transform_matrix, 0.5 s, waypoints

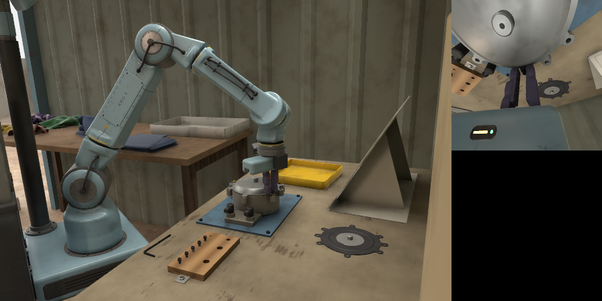R 450 -302 84, 1 -1 -100, 100 1 1, 12. Base. Camera -104 -985 405, 51 83 -24, 85 -53 -4
matrix: -0.011 1.000 0.010 0.450 1.000 0.011 -0.006 -0.302 -0.006 0.010 -1.000 0.084; gripper: 0.012
base: 0.000 0.000 0.000

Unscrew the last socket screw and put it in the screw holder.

matrix: -0.008 1.000 0.003 0.457 1.000 0.008 -0.002 -0.313 -0.002 0.003 -1.000 0.084
